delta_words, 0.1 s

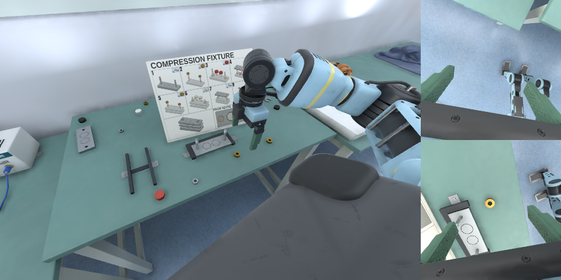R 109 363 376, -1 100 -2, 35 -1 -94, 110. L -430 304 -108, 0 100 0, 83 0 56, 110. Base. Head -34 46. Camera 477, 0 72 69, 100 0 0

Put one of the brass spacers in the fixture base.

R left 10 down 1 near 2 tipaway 1 ccw 3 L up 1 tipaway 0
